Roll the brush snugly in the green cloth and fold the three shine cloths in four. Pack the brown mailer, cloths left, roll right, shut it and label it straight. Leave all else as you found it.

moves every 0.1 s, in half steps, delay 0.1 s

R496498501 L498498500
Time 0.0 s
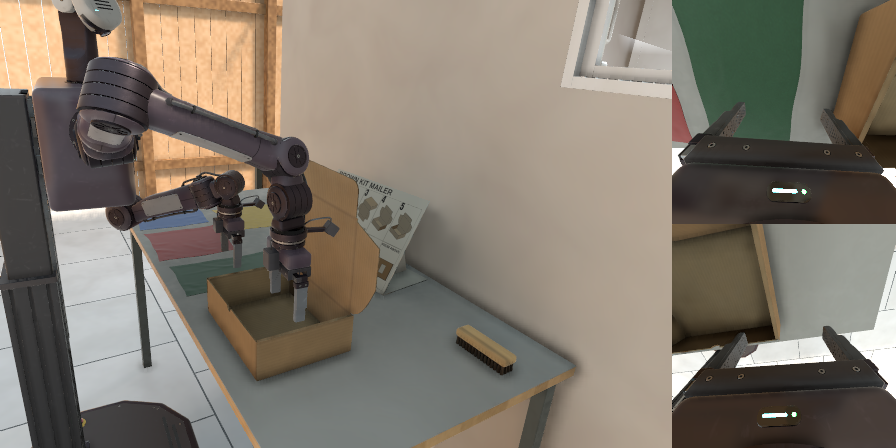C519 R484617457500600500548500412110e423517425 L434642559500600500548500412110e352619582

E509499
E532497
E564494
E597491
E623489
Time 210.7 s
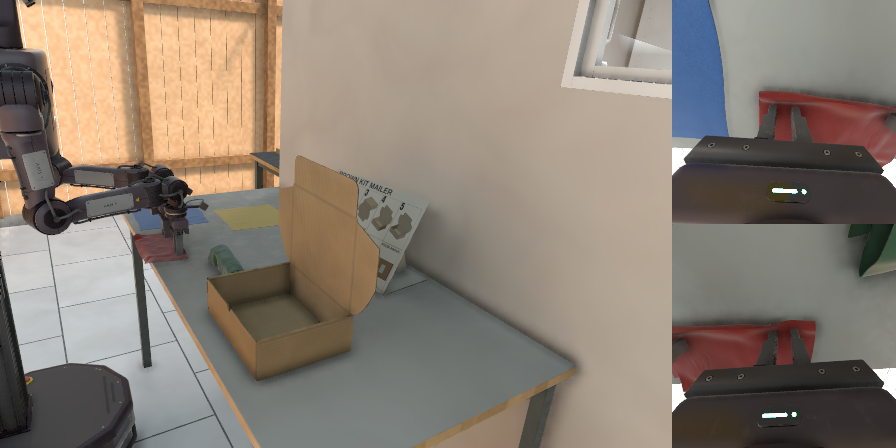C519 R382661605500600501552500414018e322607537 L359661642500600501551501414019e272607635

R500500500 L499502502
R510502507 L508502507
R520502513 L518500512
R525500516 L525500516
R525500516 L527500517
R526502514 L527500517
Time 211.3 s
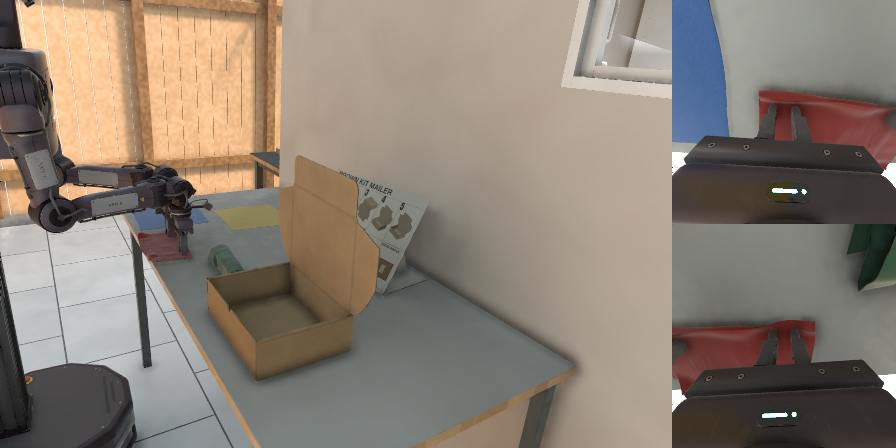C519 R386661608500600501552500414018e326606542 L363661644500600501551501414019e277606634

R525500513 L525500516
R524500515 L526500514
R525500516 L526500514
R526500514 L525500516
R524500515 L524500515
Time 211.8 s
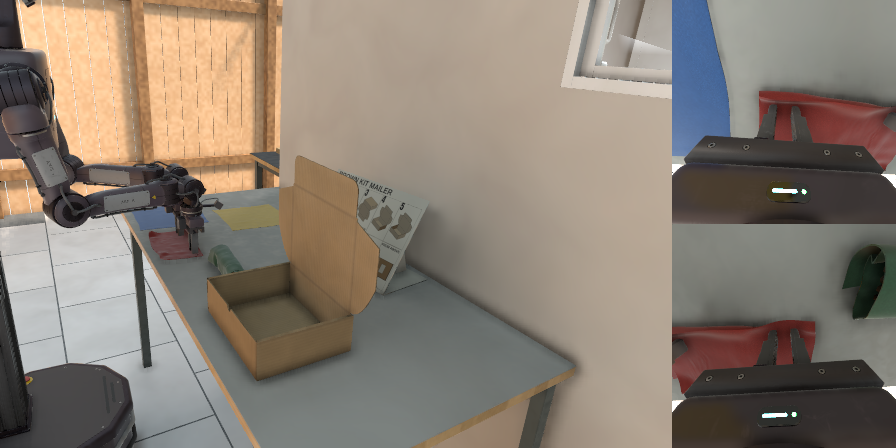C519 R394661613500600500552500414018e331604548 L371661649500600501551501414019e285604634

R513500509 L514500508
L504500502
hold
hold
R499484497 L500484500
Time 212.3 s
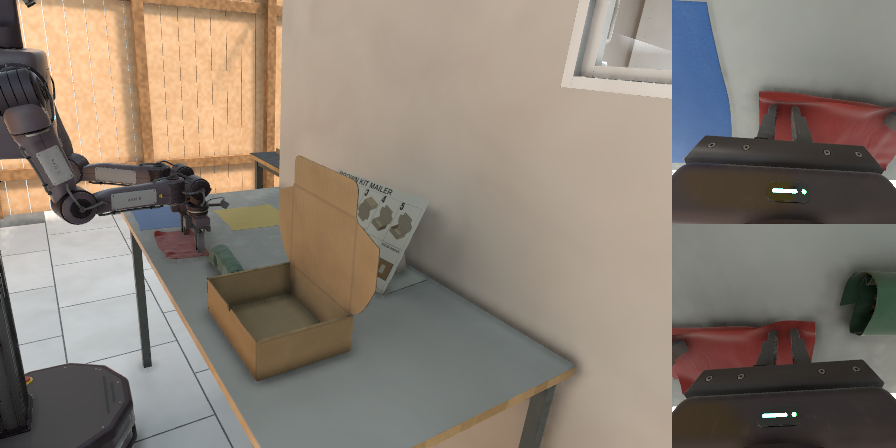C519 R396661614500600501552500414018e333604549 L374661650500600501551501414019e287603635

R499472497497500501500 L500472500
R500478500 L500478500498500499500
R498490499500500500500
R498496499501500498503 L498496499
R498488499502500496500 L498486499502500496500
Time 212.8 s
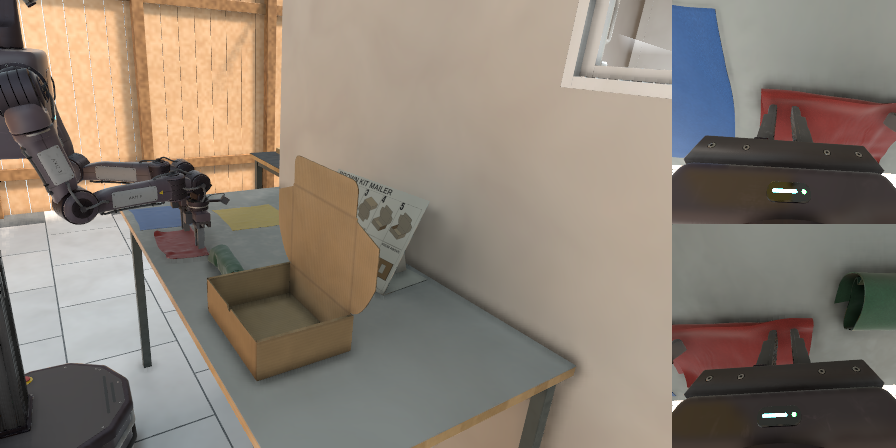C519 R397657614500600500552500414018e333604549 L374658651500600500551500414019e286603636

R498476499503500495505 L496474498504498493504
R491470495506500489500 L491470495506498489500e469508506
R484472491509500484507 L483472493509500487506
R475474484511500483500 L473474487511500483500
R466476479511500483500 L465476481510500482506
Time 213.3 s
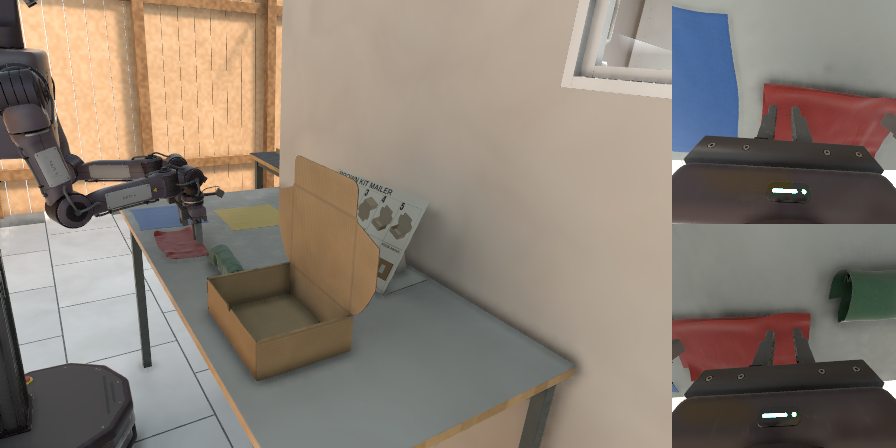C519 R395652613508600504552499414026e331605543 L372652650507600505552500414022e279605638

R458480477509500484500 L458482477510500482500
R453486477508500486504 L454486475509500484500
R454490475508500486500 L453490477507500488500
R458494477507500488500 L457494479507500490500
R472498485506500494500 L472498485506500494500
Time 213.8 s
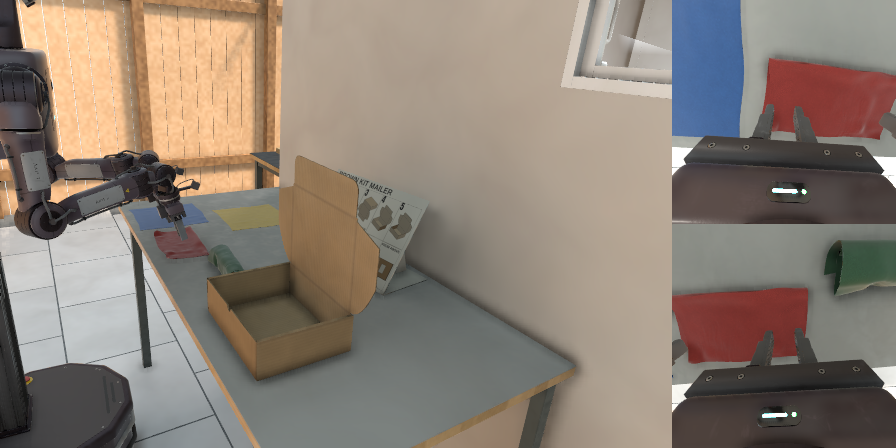C519 R383647606524596513551499414030e323606521 L360647643523596514552500415028e259605646

L489500494502500496503
R498500499
hold
hold
hold
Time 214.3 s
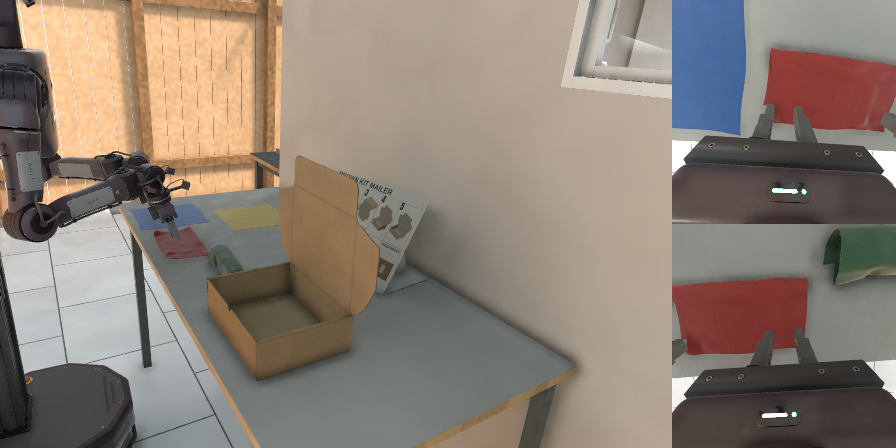C519 R381647605525596515552500414030e322606520 L358647642526595515552500415031e257605648

hold
hold
hold
R491508495496502507500 L491508495495502509500
R485518490491502516500 L484518491491504516497
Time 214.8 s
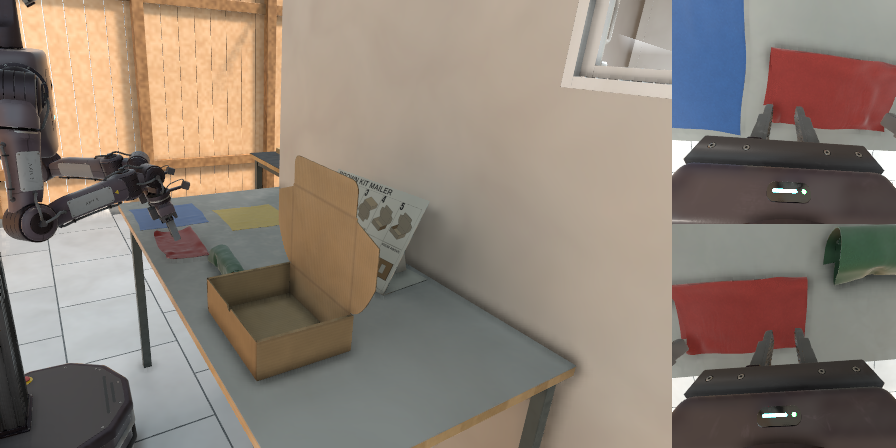C519 R380648605523596514551500414030e321606520 L357648642523596514551500414031e257605646

R481526485488504518500 L481524489488504518500
R479528484487504520497 L479526489489504521500
R482524483489504519500 L481524489489504521500
R483520486490502518500 L483520493490504518500
R489512492494502511500 L489512496494502511500
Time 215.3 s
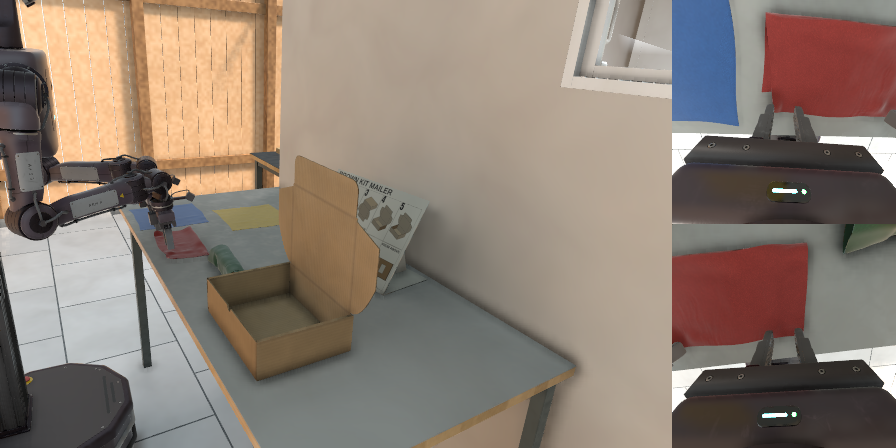C519 R375655601506600503549500413027e318607527 L352655639506600503548500412028e261607637

L495502497
hold
L498498499
hold
hold
R498506499499500502500 L498506499
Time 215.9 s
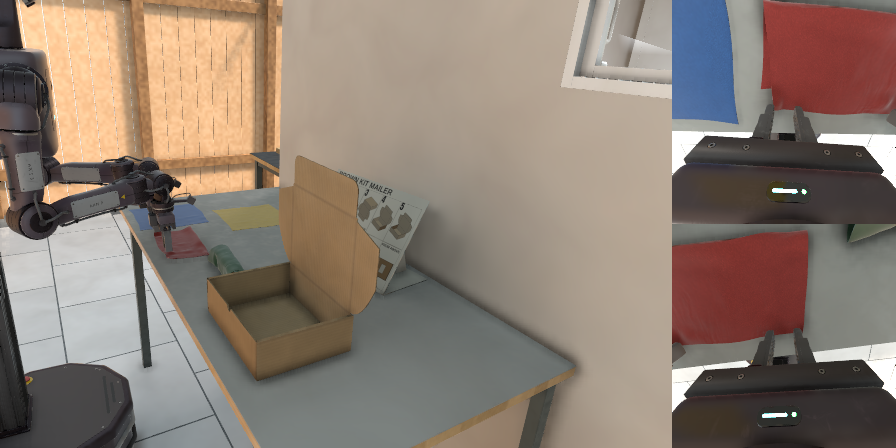C519 R375655601504600502548500412027e318607528 L352655639504600502548500412028e261607637

R498512499 L498512499499500502500
R498516499498498504500 L498516499498498504500
R498518499498498504500 L498518499498498504500
R500516500498500504500 L500518500498500504500
R500512500498500504500 L498514499498500504500
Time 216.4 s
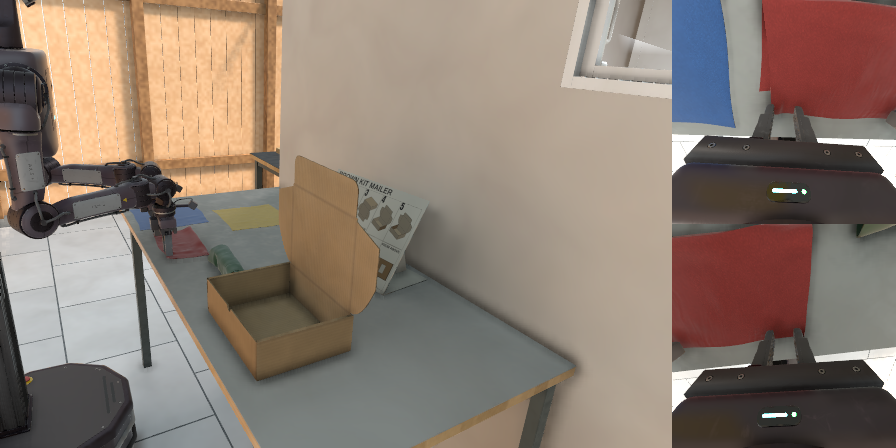C519 R375660601501600501548500412027e317607530 L352660639501600501548500412028e262607635

R498508499 L498508499
hold
hold
hold
hold
L500500500
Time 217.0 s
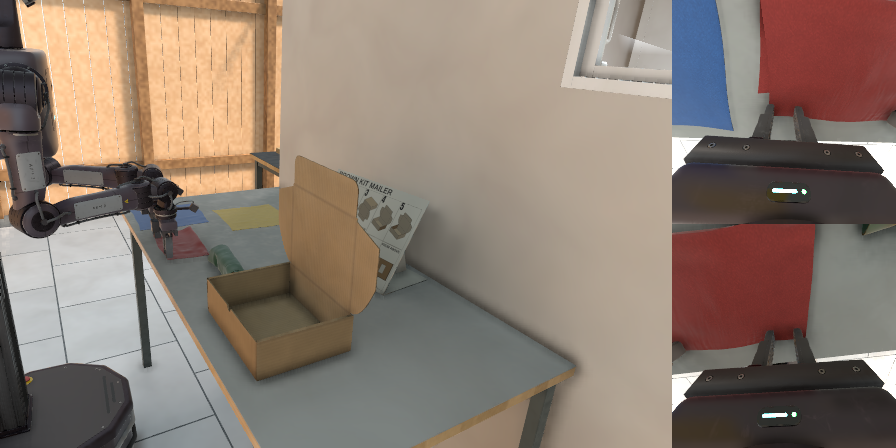C519 R375661601500600500549500413027e317607531 L352661639500600500548500413028e263607634

R498502499 L500504500
L498504499
R498502499 L498504499
L498506499
R500502500500500500492 L498504499500500500490
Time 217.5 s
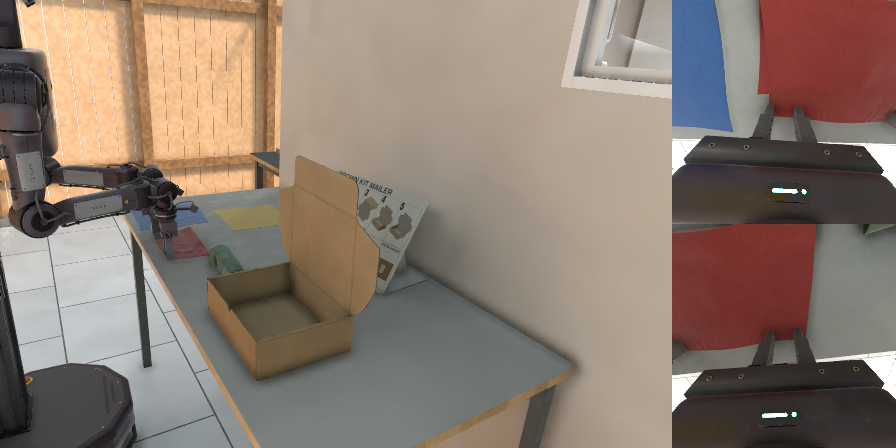C519 R375661601500600500549500413027e317607531 L352661639500600500548500413028e263607634

L498504499500500500490
R498502499 L498504499500500500490
hold
R498504499500500500504
R498504499500500500503
R497502501500500500495 L498502499500500500496
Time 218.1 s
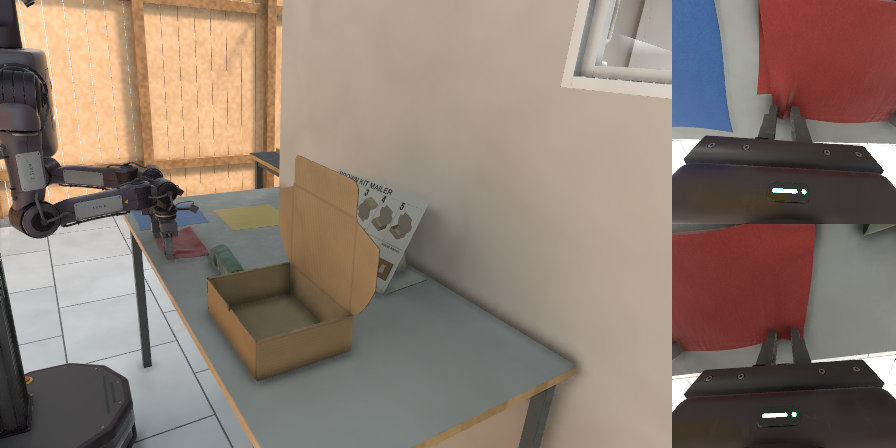C519 R375661601500600500548500413019e318607531 L352661639500600500548500412018e263607634

hold
R497502501 L499504497500500500492
R496502503 L500504496
R496504503500500500492 L500502496500500500491
R496504503500500500493 L500502496500500500495
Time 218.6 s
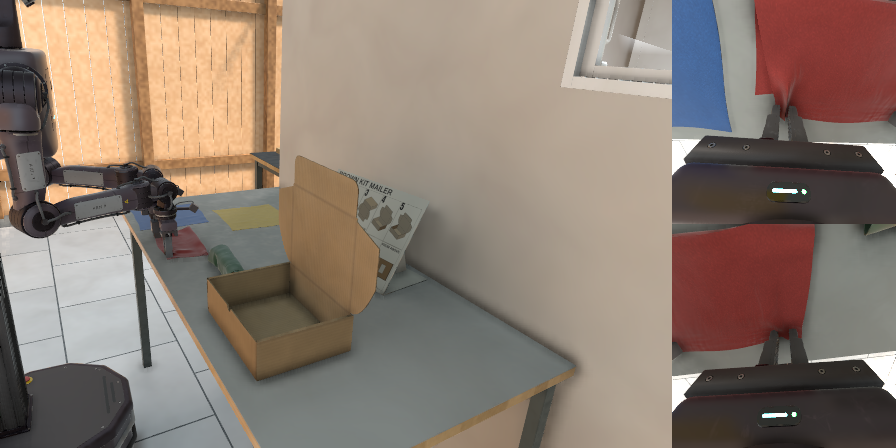C519 R375661601501600500548500412008e318607531 L352661639500600500548500412007e263607634

R495502502 L500502496
R495502502499500502495 L500504496
R496504503
hold
L499502497
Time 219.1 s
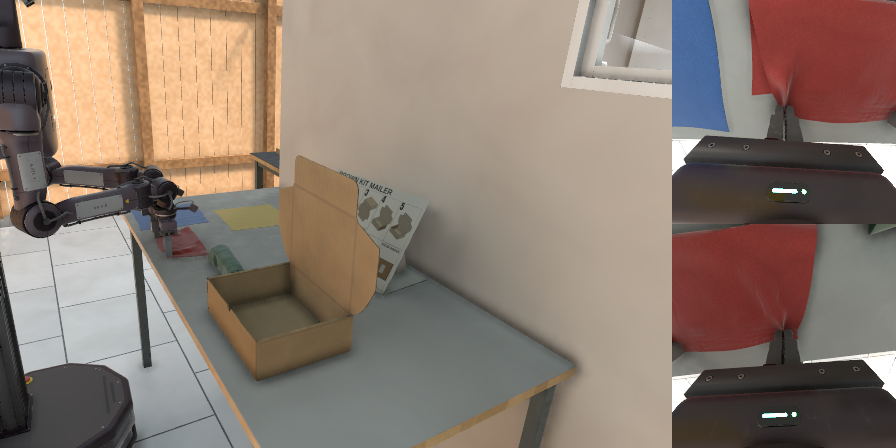C519 R374661602500600499548499412001e318607532 L353661638500600500548500412003e264607634

hold
R496502500 L498504499
hold
hold
R498502499
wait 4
Le493500492
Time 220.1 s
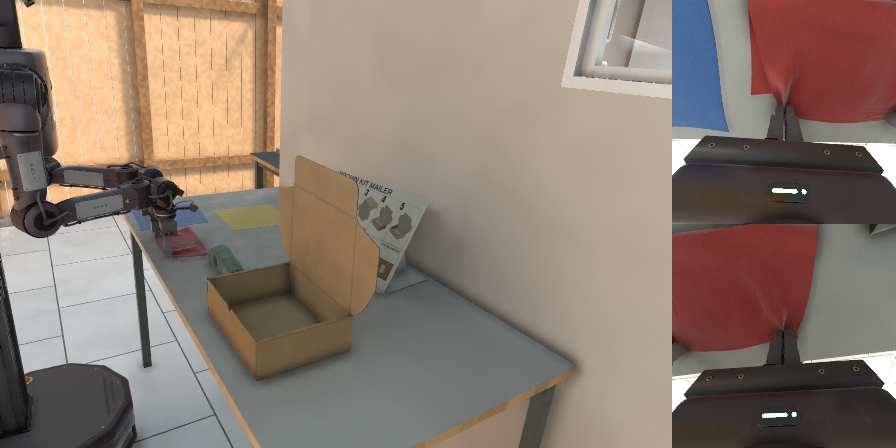C519 R374661602500600499548499412001e318607532 L353661638500600500548500412003e264607634

hold
hold
Le498500492
hold
hold
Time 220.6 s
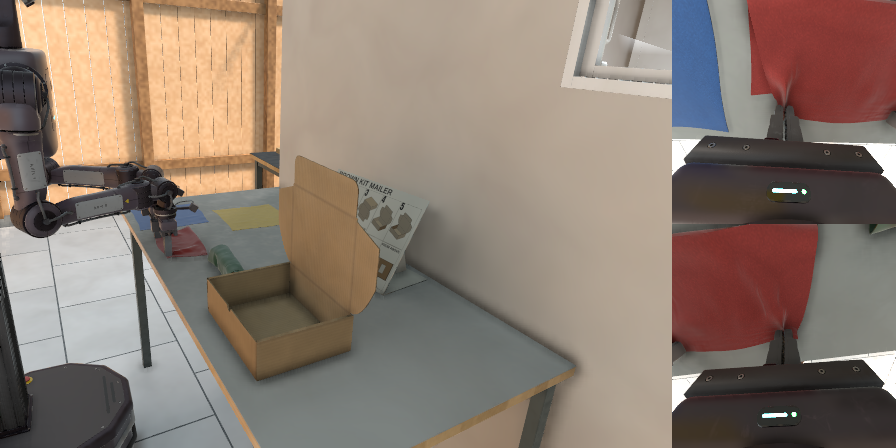C519 R374661602500600499548499412001e318607532 L353661638500600500548500412003e262607632

hold
R500490500501500498500e489500508 L500490500
R504476502e491500509 L504478502501500498500
R507466504504500497500e497500510 L507468504
R508464507e502500508 L507464504501500498500
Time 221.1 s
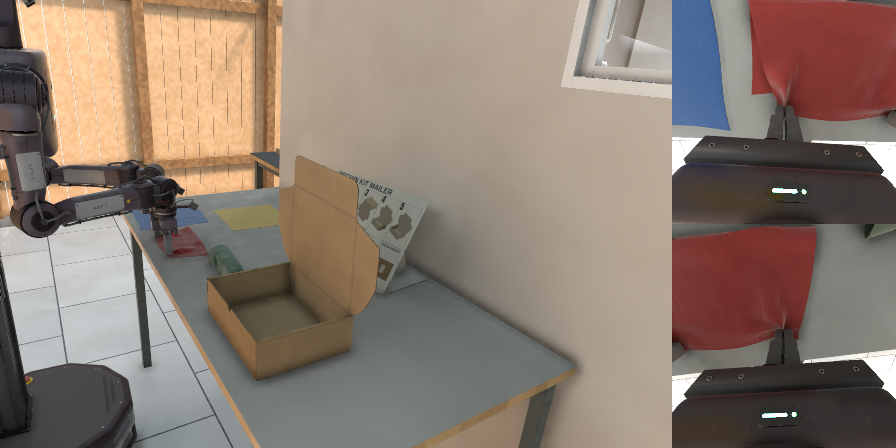C519 R375658602501600500548499412001e317607533 L354659638501600500548500412003e263607632

R511464506504500497500 L512462507502500496500
R516462509502500496500 L516462509
R519460511502500496500 L519460511504500497500
R525458513502500496500 L523460512502500496500
R528460515502500496500 L527460517502500496500
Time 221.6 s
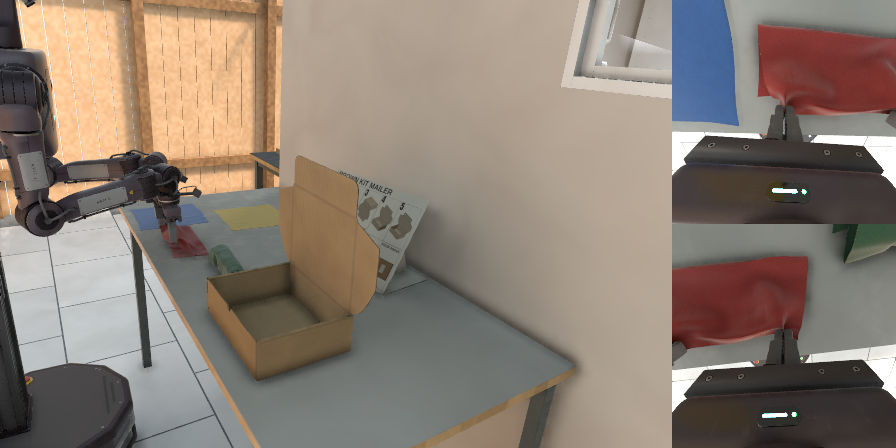C519 R380648605504600503548501412001e320607536 L358648641504600502548500412003e268607634

R532460517502500496500 L532460517502500496500
R533464518502500496500e524494536 L535464519502500496500e539496499
R535468519502500496500e522494539 L535468519502500496500e542494493
R537470520e525492541 L537470520e544492494
R539472521501500498500e529490539 L537472520501500498500e547490498
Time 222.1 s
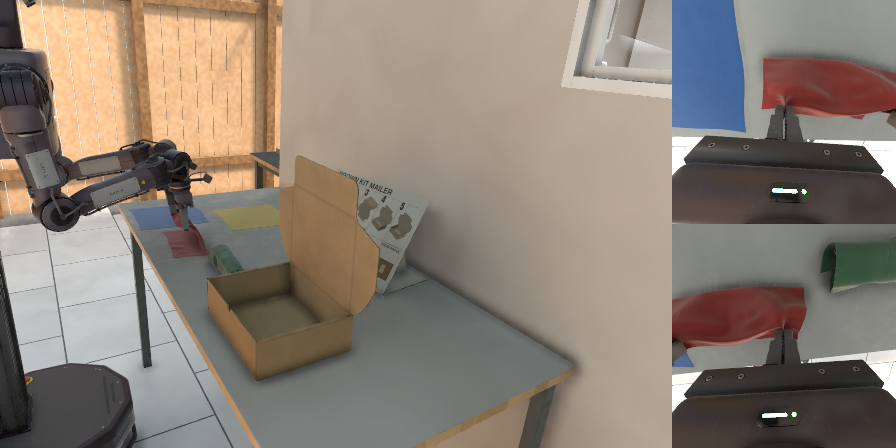C519 R389638610507600504548501412001e326605545 L368638646507600504548500412003e278606634

R539474521501500498500e533488536 L539474521501500498500e547488501
R539478521502500496500e532486533 L539478521502500496500e545486506
R537482520 L537482520
R535488519 L535488519
R533496518 L533496518
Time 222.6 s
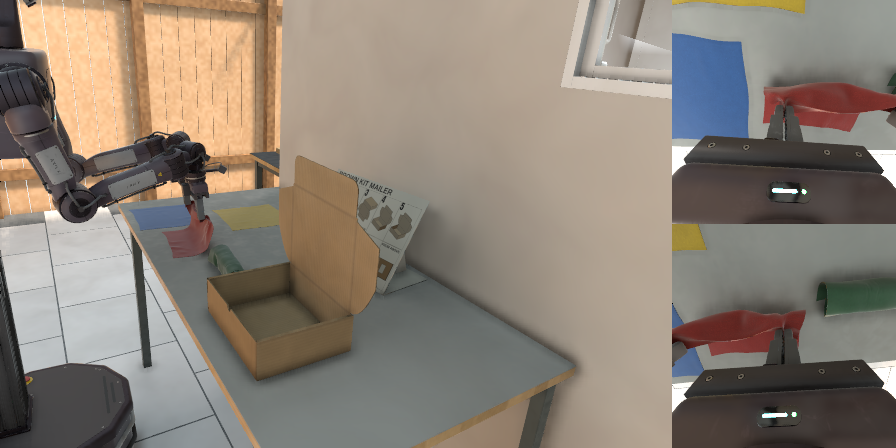C519 R400633616508600505548501412001e334602554 L379633652508600505548500412003e289602635

R530502516 L530502516
R526504514 L525506516
R523506512 L522506514
R512504507 L512502507501500498500
L502500501
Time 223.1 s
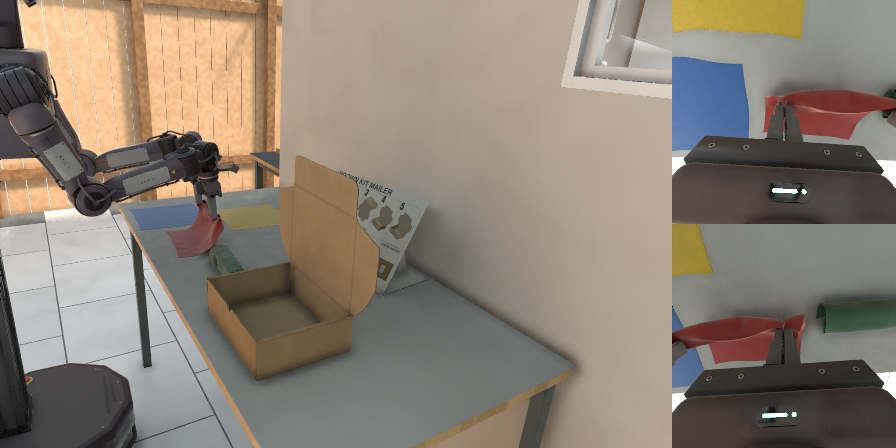C519 R408634621508600505548501412001e340599557 L387634656508600504548500412003e295599638

hold
hold
hold
hold
hold
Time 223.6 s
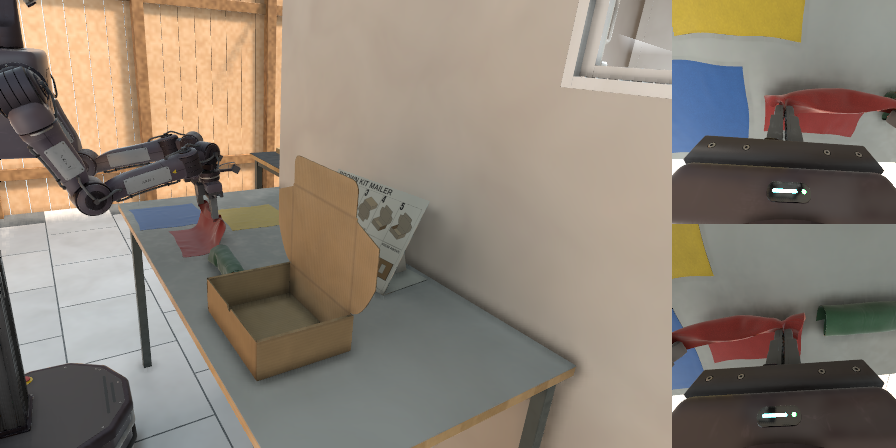C519 R408634621508600505548501412001e340599557 L387634656509600505548500412003e295600638

hold
R489502496 L489502499
R477506492 L480506496
R471508491498500499500 L473508495
R469510490 L473510495
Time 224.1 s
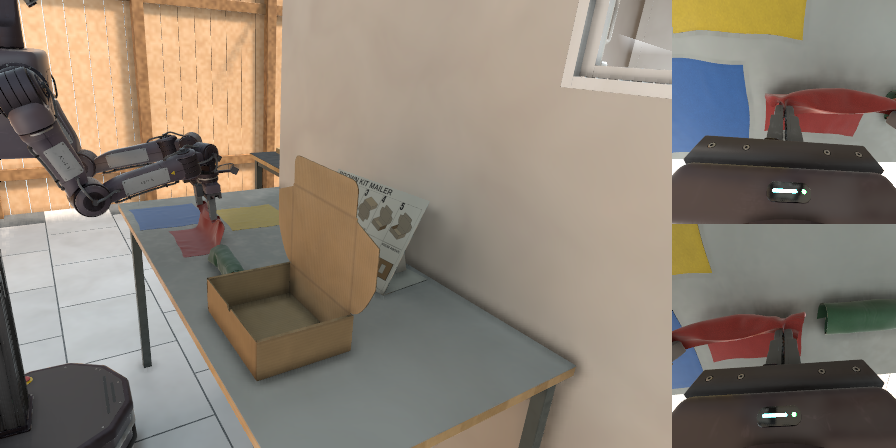C519 R406635620508600505548501412001e338601555 L384635656509600505548500412003e292601637

R470514488 L473514495499500502500
R470518488 L473516492
R470518488499500502500 L472518489
R469520485 L471520486499500502500
R468524483499500502500 L469524485
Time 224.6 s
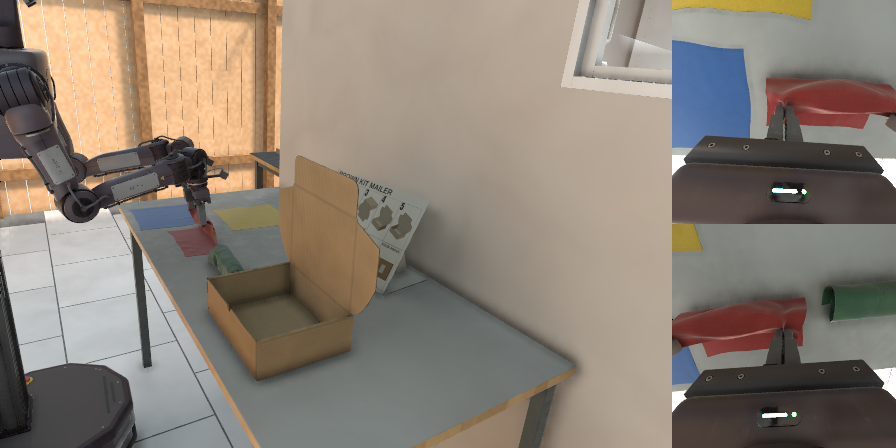C519 R398640617508600504548500412001e332604550 L377640654508600504548500412003e285604636

R468528483498500504500 L467526485498500504500
R470528484498500504500 L470528484498500504500
R472530485498500504500 L472532485498500504500
R475532484498500504500 L472532485498500504500
R475530484498500504500 L474530486498500504500
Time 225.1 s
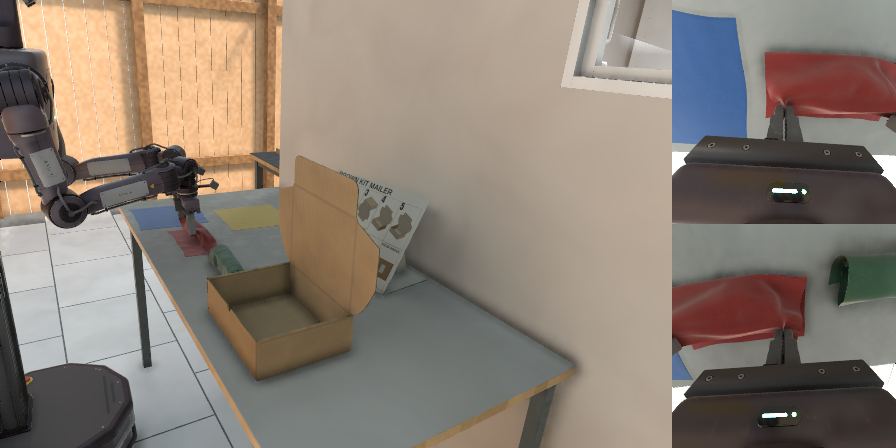C519 R390648613505600503548500412001e326605544 L369648650505600503548500412003e278606634

R475530487497500505500 L475530487497500505500
R479530489497500505500 L479530489497500505500
R486530492497500505500 L486530492497500505500
R493528496 L493528496
R500524500 L500524500
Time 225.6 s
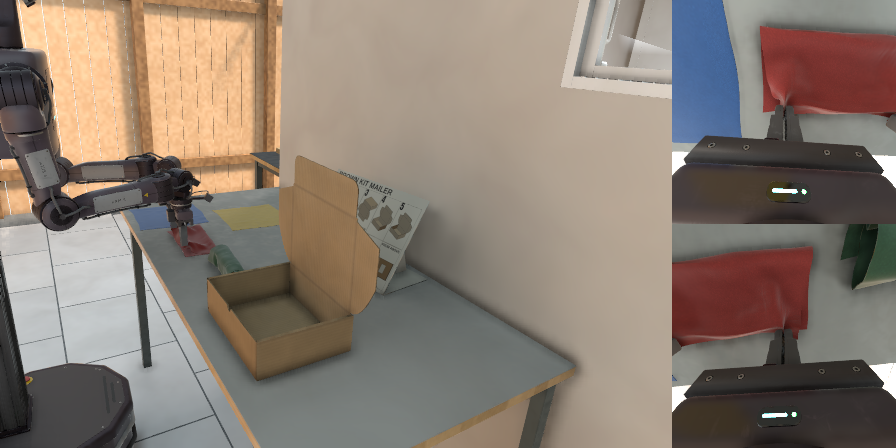C519 R385656610500600500548500412001e324606543 L364656647500600500548500412003e275606633

R505520503 L504520505
R504512502 L504512502
hold
L498498499
hold
